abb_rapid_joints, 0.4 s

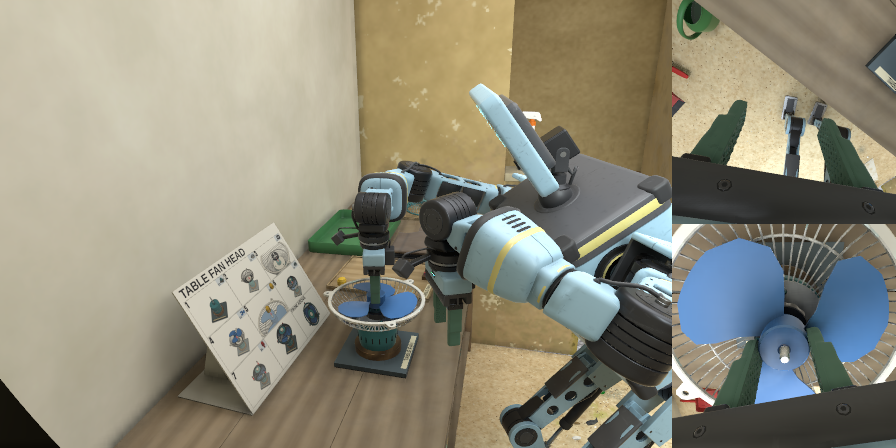R joints 140 10 -96 76 108 -92 78, 546 -15 161, 0 -1 -100, -21 -98 1, 42. L joints 143 50 -85 107 -70 107 -120, 465 251 222, -1 0 -100, 0 -100 0, 66. Torso joints 335. Base. Camera 710 975 692, -8 -94 -33, -99 10 -6
T_ROB_R: MoveAbsJ [140.2,10.2,-95.5,76.4,107.7,-92.5,77.6], vmax, fine, tool0;
T_ROB_R: g_MoveTo 42.0;
T_ROB_L: MoveAbsJ [142.9,50.3,-84.6,106.7,-70.0,106.7,-120.1], vmax, fine, tool0;
T_ROB_L: g_MoveTo 66.1;
Set_torso [335.2];
Set_base [0.0,0.0,0.0];

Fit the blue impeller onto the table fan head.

T_ROB_R: MoveAbsJ [140.1,10.1,-95.5,76.1,107.7,-92.5,77.4], vmax, fine, tool0;
T_ROB_R: g_MoveTo 57.0;
Set_base [-0.1,-0.2,0.0];
